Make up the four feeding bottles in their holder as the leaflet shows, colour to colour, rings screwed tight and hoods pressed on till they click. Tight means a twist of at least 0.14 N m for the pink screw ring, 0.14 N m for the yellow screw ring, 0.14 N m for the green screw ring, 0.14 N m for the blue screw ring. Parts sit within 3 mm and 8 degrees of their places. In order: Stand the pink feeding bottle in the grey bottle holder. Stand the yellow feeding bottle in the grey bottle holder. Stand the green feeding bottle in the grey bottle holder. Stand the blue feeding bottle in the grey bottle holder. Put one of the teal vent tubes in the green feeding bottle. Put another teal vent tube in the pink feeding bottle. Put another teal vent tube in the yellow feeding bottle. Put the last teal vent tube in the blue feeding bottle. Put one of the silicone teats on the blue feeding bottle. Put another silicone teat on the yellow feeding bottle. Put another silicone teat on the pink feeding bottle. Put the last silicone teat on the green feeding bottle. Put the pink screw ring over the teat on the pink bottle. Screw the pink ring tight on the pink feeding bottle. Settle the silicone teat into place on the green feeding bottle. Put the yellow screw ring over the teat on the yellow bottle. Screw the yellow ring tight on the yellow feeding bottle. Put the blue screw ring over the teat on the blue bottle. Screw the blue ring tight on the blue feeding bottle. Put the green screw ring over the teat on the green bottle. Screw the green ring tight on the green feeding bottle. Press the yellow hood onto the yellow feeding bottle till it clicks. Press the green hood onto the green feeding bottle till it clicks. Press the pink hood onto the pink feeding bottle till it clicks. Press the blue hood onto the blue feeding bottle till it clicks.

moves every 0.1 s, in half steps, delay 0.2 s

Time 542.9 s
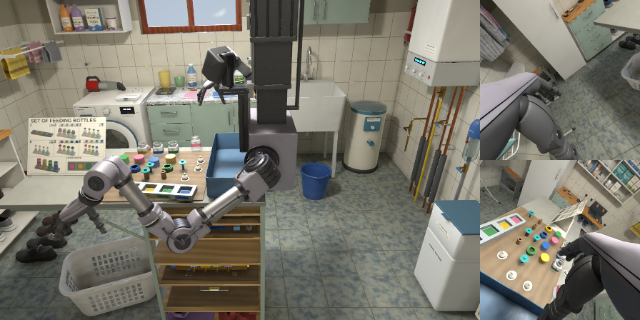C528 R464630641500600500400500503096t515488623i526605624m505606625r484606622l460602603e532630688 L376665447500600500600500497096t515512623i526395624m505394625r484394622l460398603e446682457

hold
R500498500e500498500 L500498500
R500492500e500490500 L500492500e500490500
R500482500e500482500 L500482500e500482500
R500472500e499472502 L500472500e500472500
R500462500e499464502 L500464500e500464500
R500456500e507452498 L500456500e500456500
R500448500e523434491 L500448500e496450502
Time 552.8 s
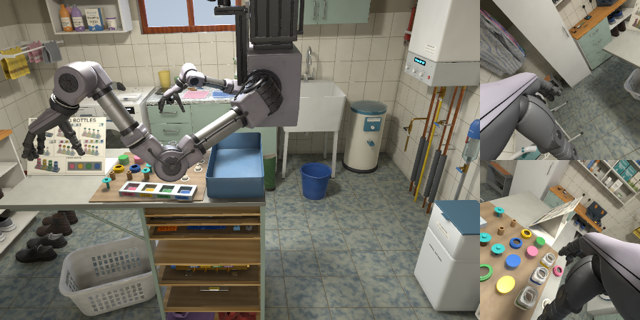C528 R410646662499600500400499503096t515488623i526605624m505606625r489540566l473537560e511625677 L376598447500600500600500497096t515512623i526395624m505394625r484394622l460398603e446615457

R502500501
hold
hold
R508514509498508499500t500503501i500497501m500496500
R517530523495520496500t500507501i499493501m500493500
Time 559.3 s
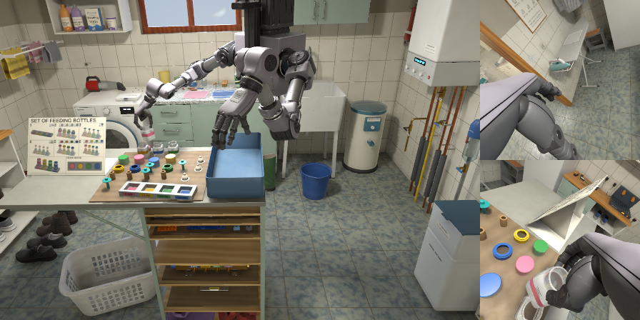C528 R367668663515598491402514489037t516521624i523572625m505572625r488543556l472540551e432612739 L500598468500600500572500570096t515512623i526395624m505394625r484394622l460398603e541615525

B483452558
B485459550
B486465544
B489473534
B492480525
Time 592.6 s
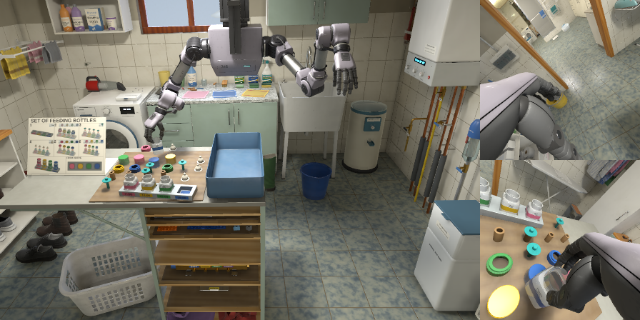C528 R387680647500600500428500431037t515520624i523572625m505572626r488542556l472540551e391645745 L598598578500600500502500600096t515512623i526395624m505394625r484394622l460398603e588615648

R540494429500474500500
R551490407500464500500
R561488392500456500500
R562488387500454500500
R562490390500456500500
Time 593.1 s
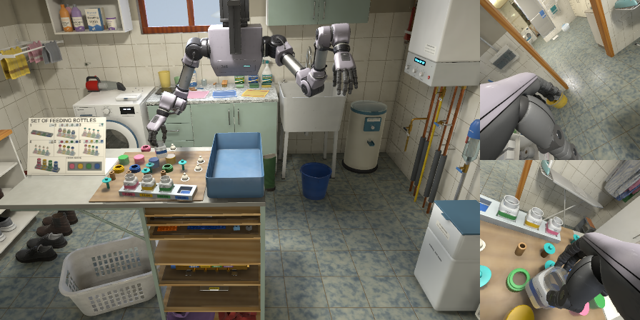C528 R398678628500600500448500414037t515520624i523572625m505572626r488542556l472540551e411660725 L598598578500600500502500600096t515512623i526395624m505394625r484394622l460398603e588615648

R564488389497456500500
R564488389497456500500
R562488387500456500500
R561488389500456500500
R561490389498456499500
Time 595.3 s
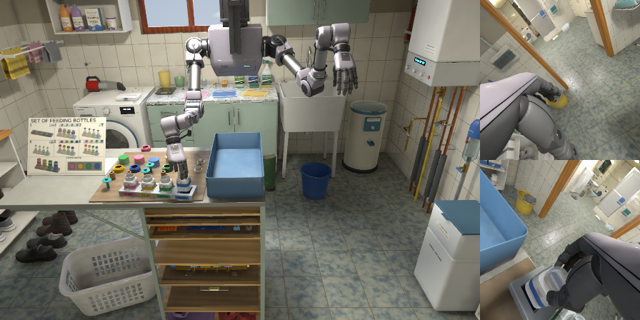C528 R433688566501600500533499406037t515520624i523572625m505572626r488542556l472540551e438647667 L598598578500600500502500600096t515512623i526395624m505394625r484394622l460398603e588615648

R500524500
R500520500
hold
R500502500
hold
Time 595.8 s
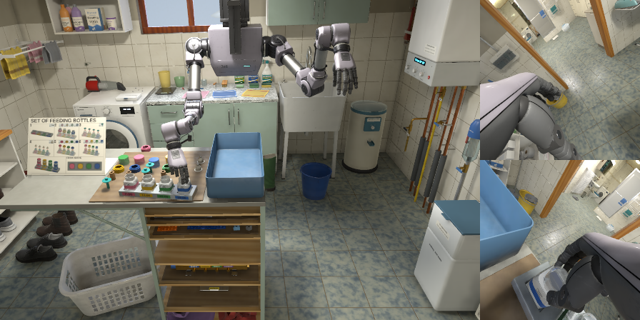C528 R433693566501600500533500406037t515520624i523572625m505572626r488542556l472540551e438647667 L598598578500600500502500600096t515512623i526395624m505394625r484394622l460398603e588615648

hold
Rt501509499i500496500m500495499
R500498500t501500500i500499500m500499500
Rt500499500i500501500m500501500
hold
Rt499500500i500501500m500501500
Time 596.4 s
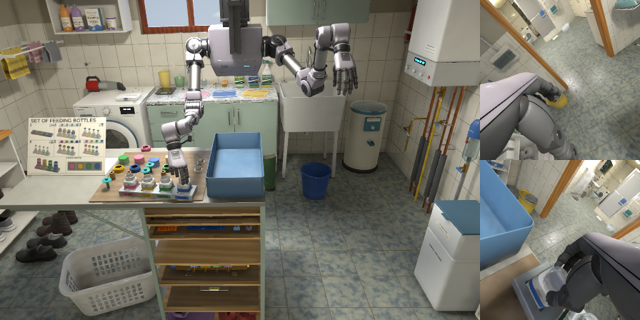C528 R433693566501600500533500406040t515518624i523573626m505573626r488542556l472540551e438647667 L598598578500600500502500600096t515512623i526395624m505394625r484394622l460398603e588615648

Rt500499500i500501500m500501500
Rt500496500i501505500m500506500
R500496500t500493500i501508500m500509500r500499505l500499504
R500482500t500495500m500507500
R499464504r500499505l500499505
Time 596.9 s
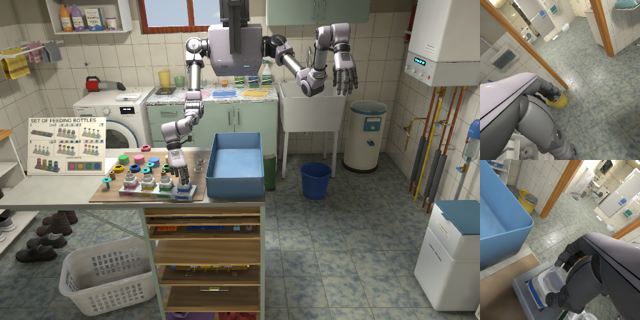C528 R433693566501600500533500406049t515515624i523578626m505579626r488542557l472539552e438647667 L598598578500600500502500600096t515512623i526395624m505394625r484394622l460398603e588615648

R495444525r500499505l500499504
R491442553t501504500i500498500m500497500r500499505l500499504
R484470584t501507500i499494500m500494500
R480504607502502501500t500510500i499491500m500491500r500500502
R480524619t500511500i499490500m500490500
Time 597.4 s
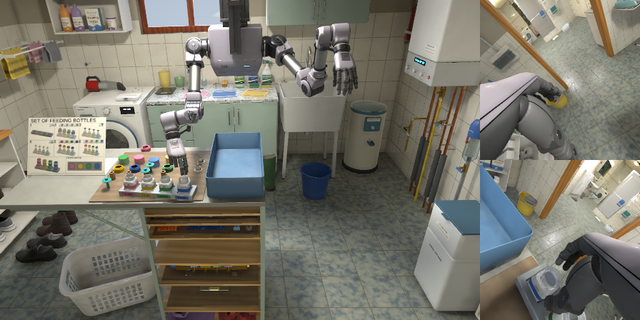C528 R431681576500600499533499406049t515515624i523580626m505579626r489540565l473538559e436652675 L598598577500600500502500600096t515512623i526395624m505394625r484394622l460398603e588615648

R479524617t500503500i499495500m500494500
R478524618t500503500i499494500m500494500
R478524621i500498499m500498499
R479524617t500508498i500496499m500496498r500500499l500500499
R481524602t500502500i500499500m500499500r500500501l500500501
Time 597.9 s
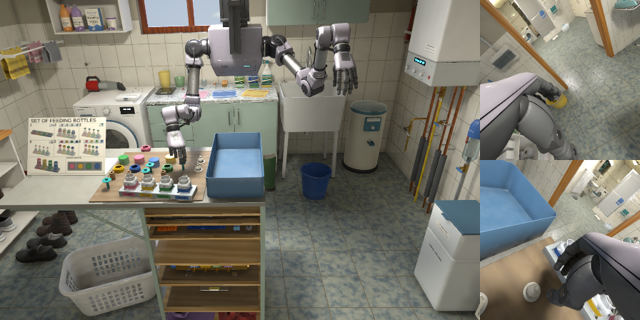C528 R426687606500600499532500405030t515524625i522568625m505568626r489540566l473538559e428663705 L598598578500600500502500600096t515512623i526395624m505394625r484394622l460398603e588615648

R486528575501502498500t500503499i500499500m500498500r500500499l500500501
R492530546t501507498i500496499m500496499r500500498l500500499
R499520517t500499500i500500501m500501500r500500499l500500499
R499508504t500497501i500501500r500500501l500500501
Ri500502501m500503501l500500501
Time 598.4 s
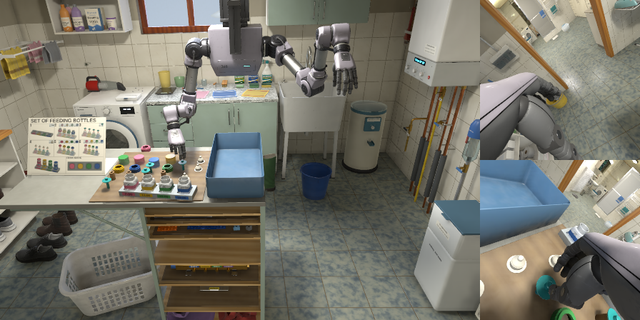C528 R423694623500600500532500405021t515530623i522566625m505566625r489540565l473538559e421663724 L598598578500600500502500600096t515512623i526395624m505394625r484394622l460398603e588615648

hold
hold
R500508500
R500516500
R500522500500498500500
R498520499t500502500i500497500m500498500
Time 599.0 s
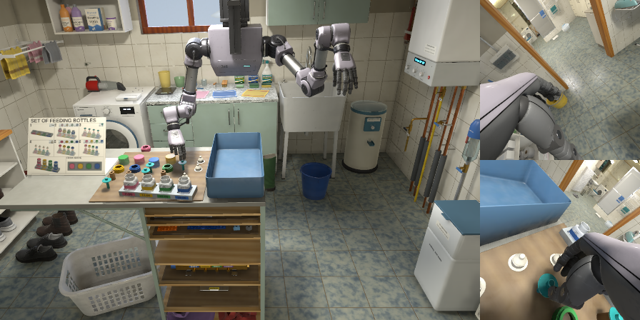C528 R422695623500600500532500405026t515527624i522567626m505568625r489540566l473538560e421663724 L598598578500600500502500600096t515512623i526395624m505394625r484394622l460398603e588615648

R498514499t500505500i499494500m500495500
R500508500i499494500m500495500
Rt500504500i499493499m500495500
Rt500503500i499493499m500495500
Rt500503500i499494500m500495500
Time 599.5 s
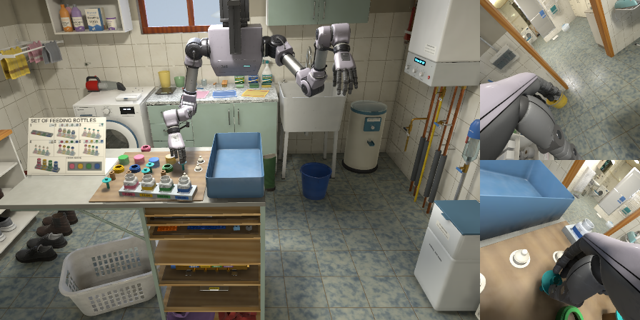C528 R422699623500600500533500405016t515531624i522562626m505563625r489540566l473538560e421663724 L598598578500600500502500600096t515512623i526395624m505394625r484394622l460398603e588615648

Rt500504500i500495500m500495500
Rt500499500i500501500m500495500
Rm500495500
Rm500495500
Rt500506499i500496499m500499499
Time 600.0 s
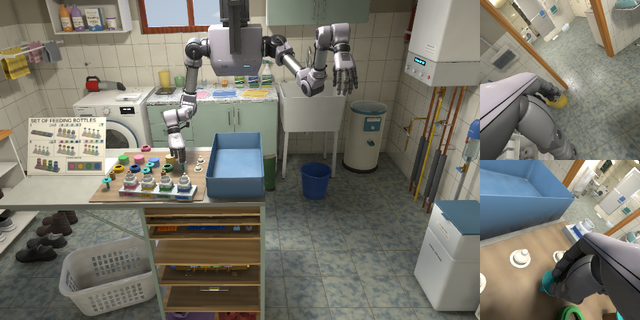C528 R422698623500600500532500405010t515532625i521557626m505555626r489540566l473538560e421663725 L598598578500600500502500600096t515512623i526395624m505394625r484394622l460398603e588615648

Rt501510498i499493499m500498498r500500498l500500498
Rt500507499i500495499m500500499r500500497
Rt501506498i500494498m500499499l500500497
Rt501507498r500500497
Rt501508498m500498499r500500497l500500498
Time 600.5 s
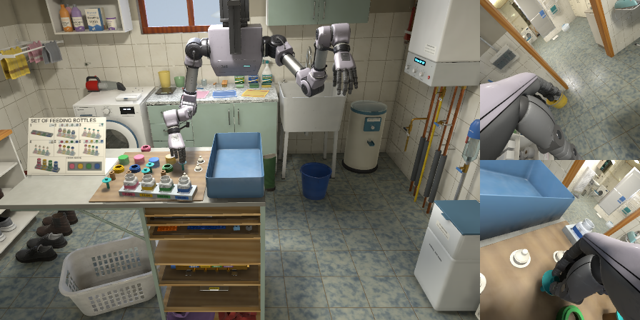C528 R422699623500600500532500405007t515533624i521557626m505553625r489540563l473538558e421663725 L598598578500600500502500600096t515512623i526395624m505394625r484394622l460398603e588615648

Rl500500498
Rr500500497l500500498
R500496500t502508498i499493498l500500498
R500480494r500501497l500501498
R497462485502504501500l500501498
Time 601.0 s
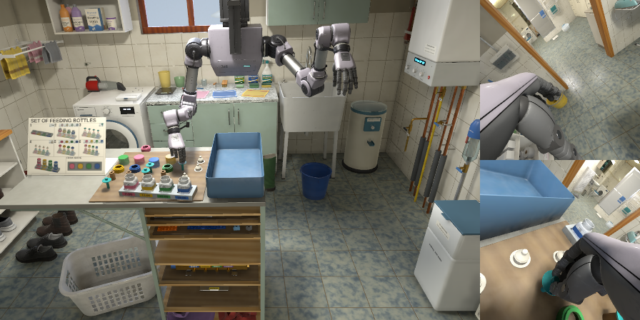C528 R422699623500600500532500405006t514534624i521557626m505553624r489540560l473538555e421663724 L598598578500600500502500600096t515512623i526395624m505394625r484394622l460398603e588615648

R491450453500510500500t501509497r500501498l500501498
R485446419500514500500
R479444395500518500500
R480448391500520500500i499492497r500502499l500501499
R478450387499522502500t502510497i499491497
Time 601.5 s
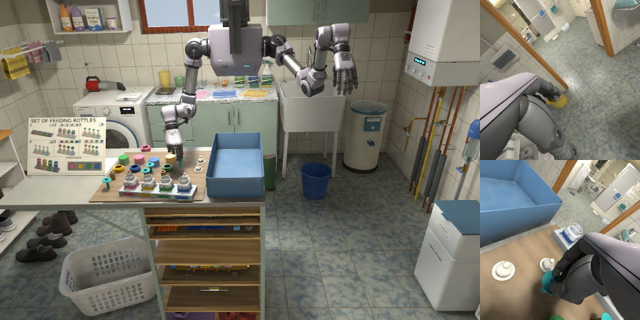C528 R420688611500600500525500403006t515534624i521557626m505553624r488541557l473539552e422662707 L598598578500600500502500600096t515512623i526395624m505394625r484394622l460398603e588615648

R478452387499522502500t502511497l500501499
R479454390500520500500
R479456392499520502500
R481474402499518502500i499491496
R487500423499514502500
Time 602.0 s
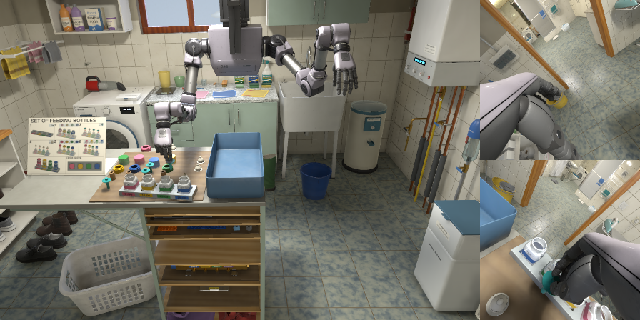C528 R414674579501600501505500400006t515534624i521557626m505553624r488543556l472540551e426653677 L598598578500600500502500600096t515512623i526395624m505394625r484394622l460398603e588615648

R492530457499508502500
R499550486
R500558503
R499548502
R499528502
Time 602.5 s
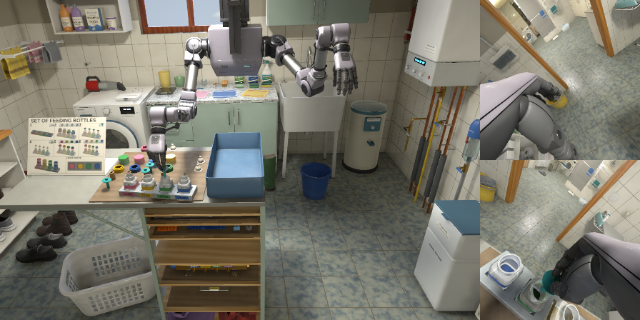C528 R412680568500600501498501400006t515534624i521557626m505553624r488543556l472540551e429648669 L598598578500600500502500600096t515512623i526395624m505394625r484394622l460398603e588615648

hold
hold
hold
R500506500
R499514502
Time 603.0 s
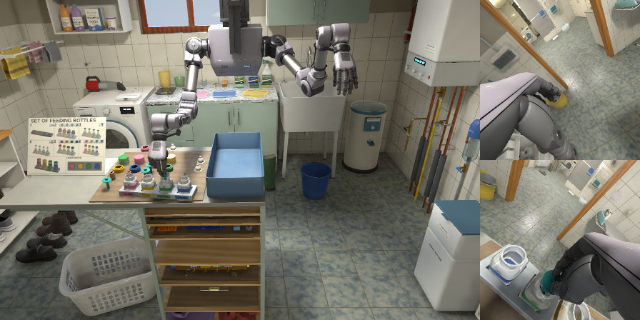C528 R412684569500600500498500400006t515534624i521557626m505553624r488543556l472540551e429649670 L598598578500600500502500600096t515512623i526395624m505394625r484394622l460398603e588615648

R499518502500502500500
R499518502
hold
Rt503511497i499490497m500499500
hold
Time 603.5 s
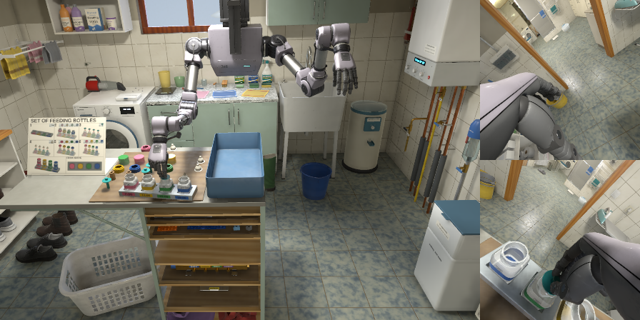C528 R412688569500600500497500400006t515534624i521557626m505553624r488543556l472540551e429649671 L598598578500600500502500600096t515512623i526395624m505394625r484394622l460398603e588615648

hold
hold
R500502500t501508498i499492497
R500504500t500503499i500497499m500499500
Rt500499500i500501500m500501500
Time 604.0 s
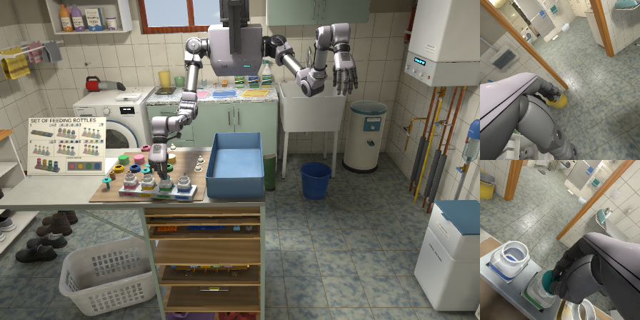C528 R412688569500600500497500400006t515534624i521557626m505553625r488543556l472540551e429649671 L598598578500600500502500600096t515512623i526395624m505394625r484394622l460398603e588615648

hold
Ri500501500m500502500
Rt501500500i500501500m500502500
Rt500497500i500504500m500504500
R500498500t500499500i500502500m500502500
R500478500t500496499i501506499m500505500r500499502l500499501
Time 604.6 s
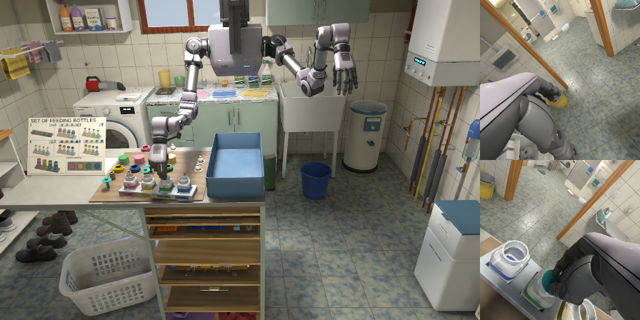C528 R412688569500600500497500400011t515532625i521559626m505555625r488543556l472540551e429649671 L598598578500600500502500600096t515512623i526395624m505394625r484394622l460398603e588615648

R496458505t500494499i501508499m500510500r500499505l500499504
R478454523500502500500t500494500r500499505l500499504
R457466545500506500500t500497500i500504500r500499505l500499505
R437494567500510500500t500500501m500503501r500499505l500499505
R427518579500512500500i500499500r500499504
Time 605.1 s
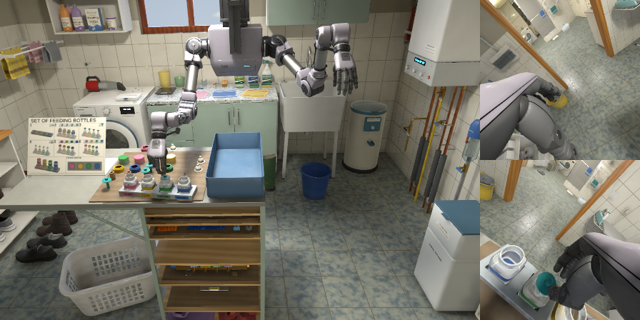C528 R407680574500600500495500400027t515525624i522568625m505566625r488542561l473539555e425651674 L598598578500600500502500600096t515512623i526395624m505394625r484394622l460398603e588615648

R422534586501512498500r500499503
R420534587501512498500t500501500l500500501
R419532586500512500500
R428532578500510500500
R448534555500508500500
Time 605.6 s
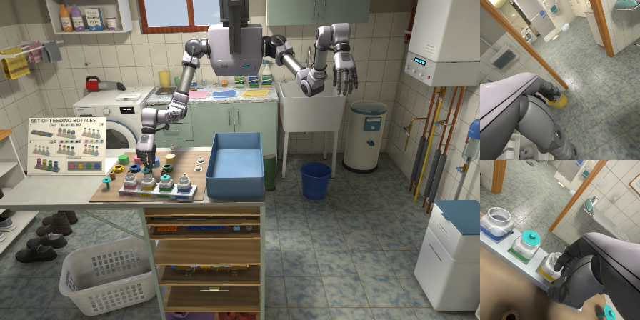C528 R389686593500600500485500401026t515526625i522567625m505567626r489540566l473538559e405655698 L598598578500600500502500600096t515512623i526395624m505394625r484394622l460398603e588615648

R470534532
R488522514
hold
hold
hold
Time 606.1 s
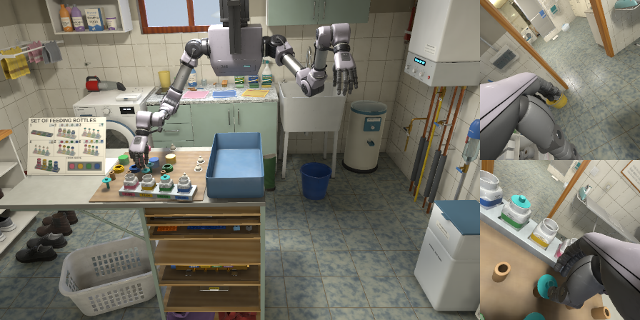C528 R379693604500600500481500402026t515526625i522567625m505567626r489540566l473538559e397653707 L598598578500600500502500600096t515512623i526395624m505394625r484394622l460398603e588615648

R501510498
R501518498
R503522500500502500500
R502520501t500502500m500498500
R500516500t500506500i500496501m500494500
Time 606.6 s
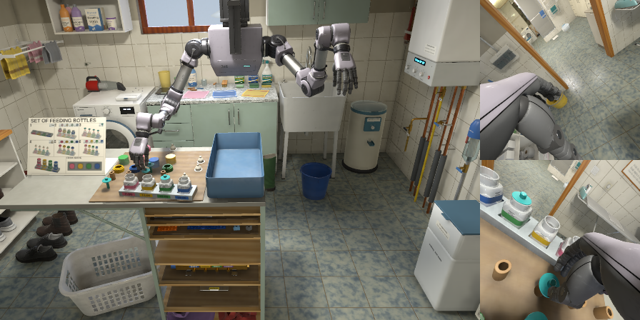C528 R380696603500600500480500402026t515526625i522567625m505567626r489540566l473538559e399654707 L598598578500600500502500600096t515512623i526395624m505394625r484394622l460398603e588615648

R500508500
Rt500505500i500495500m500494500
Rt500505500i499494500m500494500
Rt500505500i499493500m500494500
Rt500500499i499494500m500494500
